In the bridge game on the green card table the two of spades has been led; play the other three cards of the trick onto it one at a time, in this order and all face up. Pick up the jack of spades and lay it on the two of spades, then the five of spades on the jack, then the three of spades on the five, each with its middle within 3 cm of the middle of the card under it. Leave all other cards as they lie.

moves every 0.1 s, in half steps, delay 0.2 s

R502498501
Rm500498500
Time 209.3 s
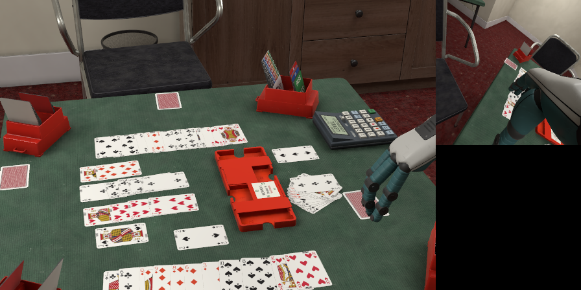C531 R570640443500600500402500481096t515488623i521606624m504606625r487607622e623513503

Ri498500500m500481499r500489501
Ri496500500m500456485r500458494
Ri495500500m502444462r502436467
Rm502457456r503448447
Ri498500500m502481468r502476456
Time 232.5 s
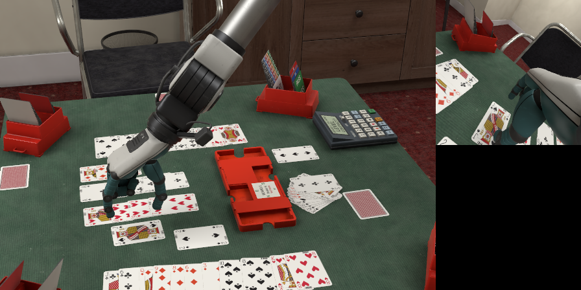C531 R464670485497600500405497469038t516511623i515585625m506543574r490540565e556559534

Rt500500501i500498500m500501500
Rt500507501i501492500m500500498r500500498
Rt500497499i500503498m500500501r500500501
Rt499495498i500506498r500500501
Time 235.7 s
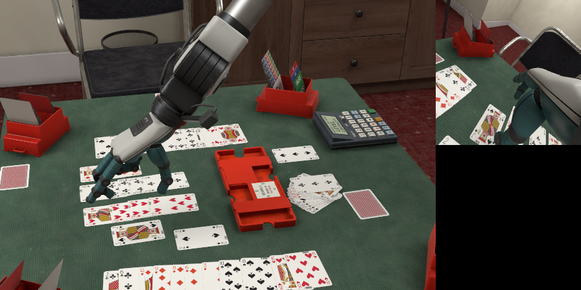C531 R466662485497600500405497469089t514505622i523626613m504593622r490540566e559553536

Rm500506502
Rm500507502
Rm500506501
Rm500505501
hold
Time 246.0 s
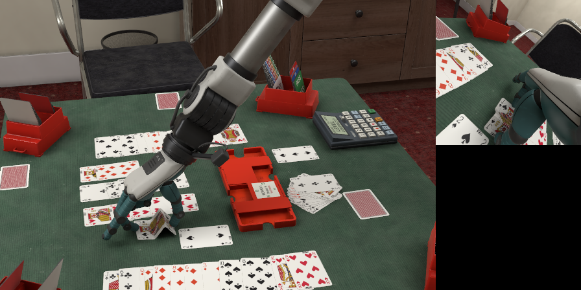C531 R471681487497600499407497464079t514505621i523626613m503571622r490540566e561562516

R500504500498500509500
hold
R500506500
Rt499502500
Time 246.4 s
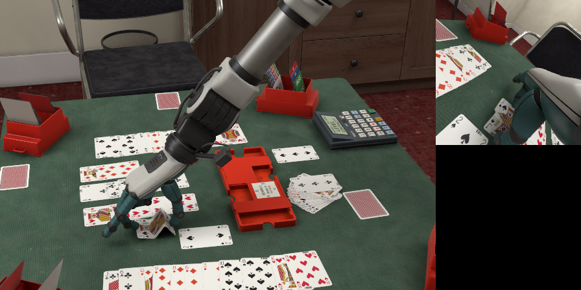C531 R471681487494600498407494464080t514504622i523626613m503571622r490540566e565563508

R500506500497500503500
hold
hold
Rt500501500m500491502
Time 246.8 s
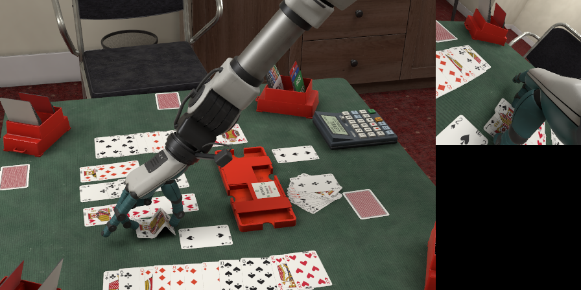C531 R471681486494600498407493464080t514504622i523626613m503571622r490540566e565563508

hold
hold
Rt501502500
hold
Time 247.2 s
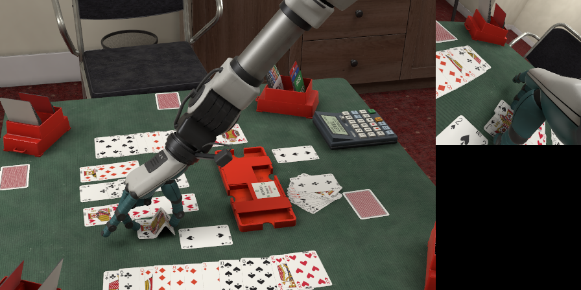C531 R471681486493600498407493464078t514503622i523626613m503567625r490540566e565563508

Rt500501500
hold
Rm501495498
hold
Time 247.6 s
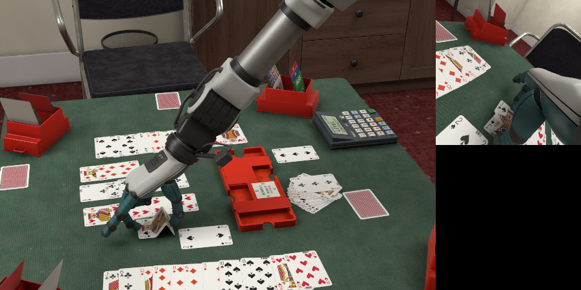C531 R471681486493600498407493464078t514503622i523626613m503566625r490540566e565563508

Rt501500500
Rt500499500
Rm500495500
hold
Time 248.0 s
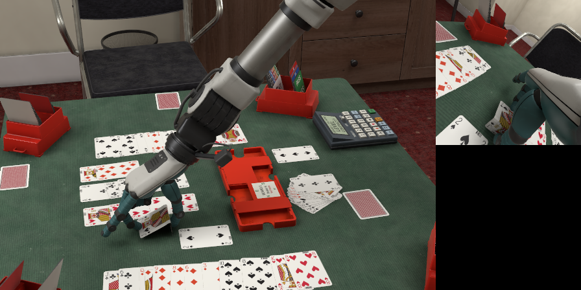C531 R470681486493600498407493464077t514503622i523626613m504564624r490540566e565563508

Rt500499500m500496501
Rt500498500m500496500
Rt500498500m500495500
R504504501t500498500m500495500
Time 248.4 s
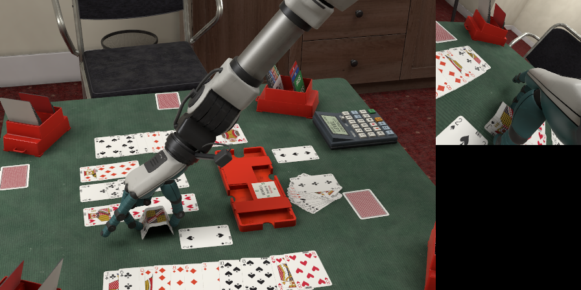C531 R470681486493600497407493464077t514502621i523626613m504561625r490540566e565563507

R504504501t500498500m501494500
Rt500498500m501493499
Rm501492499
hold
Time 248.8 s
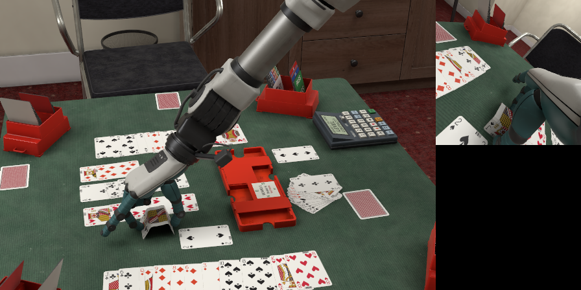C531 R470681486493600497407492464078t514500621i523626613m504559627r490540566e565563507

Rt500499500m500494499
Rm500493498
Rm500492498
Rt500506501m500492495
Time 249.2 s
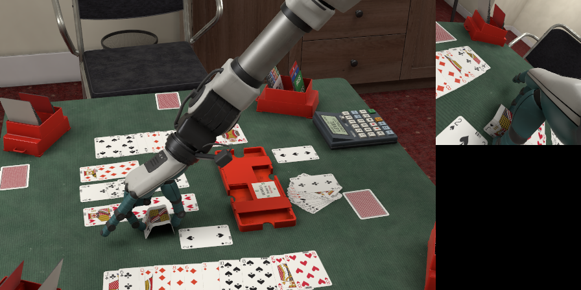C531 R470681486493600497407492464077t514499621i523626613m504555627r490540566e565563506

Rm500500497
Rm500509500
Rm501509500
Rm502510500
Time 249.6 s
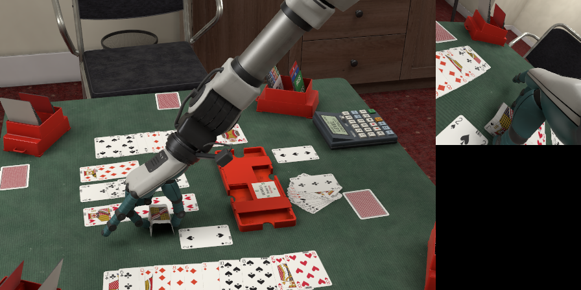C531 R471681487493600498407493464074t514501622i523626613m504554624r490540566e565563507

Rm502507500
Rm501502501
Rm499494502
Rm498490500
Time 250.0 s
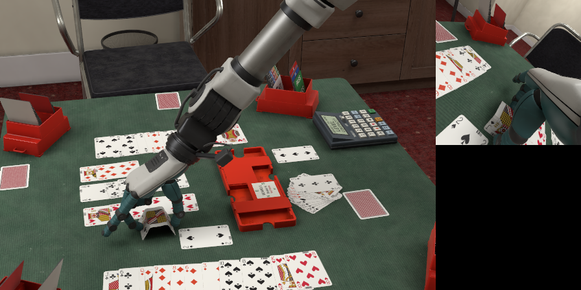C531 R471681486493600498407493464078t514502622i523626613m506565625r490540566e565563507

hold
Rm500494499
Rm500498500
Rt500501500
